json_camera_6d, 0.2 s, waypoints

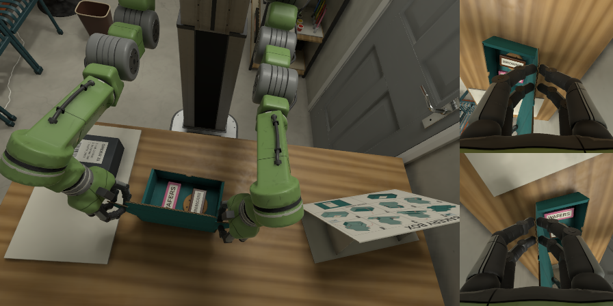R -280 127 590, 7 48 88, 35 -83 43, 0, tips 18 -8 148, 18 8 147, -18 10 148, -18 -7 147. L -5 180 606, -32 41 85, 11 91 -40, 1, tips 18 9 147, 18 -7 147, -18 -10 147, -18 10 146. Base. Camera 1637, 13 -43 -89
{"right": {"position": [-0.280, 0.127, 0.590], "rotation": [-0.935, -0.275, 0.224, 0.347, -0.834, 0.428], "gripper": 0.000, "thumb": [0.018, -0.008, 0.148], "index": [0.018, 0.008, 0.147], "middle": [-0.018, 0.010, 0.148], "ring": [-0.018, -0.007, 0.147]}, "left": {"position": [-0.005, 0.180, 0.606], "rotation": [0.940, 0.038, 0.340, 0.107, 0.912, -0.397], "gripper": 0.001, "thumb": [0.018, 0.009, 0.147], "index": [0.018, -0.007, 0.147], "middle": [-0.018, -0.010, 0.147], "ring": [-0.018, 0.010, 0.146]}, "base": [0.000, 0.000, 0.000]}

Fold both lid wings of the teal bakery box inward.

{"right": {"position": [-0.276, 0.121, 0.594], "rotation": [-0.833, -0.453, 0.318, 0.552, -0.724, 0.414], "gripper": 0.000, "thumb": [0.019, 0.002, 0.142], "index": [0.018, -0.004, 0.141], "middle": [-0.018, -0.005, 0.140], "ring": [-0.018, 0.004, 0.140]}, "left": {"position": [-0.007, 0.172, 0.610], "rotation": [0.889, -0.154, 0.432, 0.327, 0.872, -0.363], "gripper": 0.000, "thumb": [0.018, 0.010, 0.147], "index": [0.018, -0.005, 0.147], "middle": [-0.018, -0.009, 0.146], "ring": [-0.018, 0.004, 0.146]}, "base": [0.000, 0.000, 0.000]}
